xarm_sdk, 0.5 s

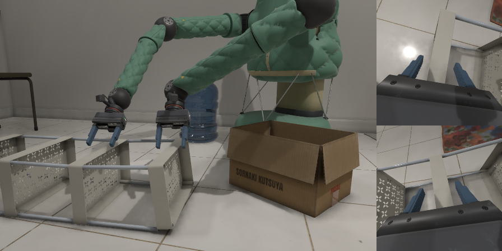R 1033 141 227, 51 58 -64, 75 -66 0, 76. L 838 293 227, 35 47 -81, 75 -66 -6, 76. Camera 1218 1095 461, -48 -86 -19, -87 49 -1
right.set_servo_cartesian([1033.1, 140.7, 227.5, -179.9, -50.3, 48.6])
right.set_gripper_position(588)
left.set_servo_cartesian([838.4, 293.1, 227.4, -175.7, -36.0, 46.1])
left.set_gripper_position(589)

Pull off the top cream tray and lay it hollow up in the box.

right.set_servo_cartesian([1035.9, 146.1, 227.0, -180.1, -50.2, 48.6])
left.set_servo_cartesian([853.7, 310.8, 225.5, -175.8, -35.6, 46.1])
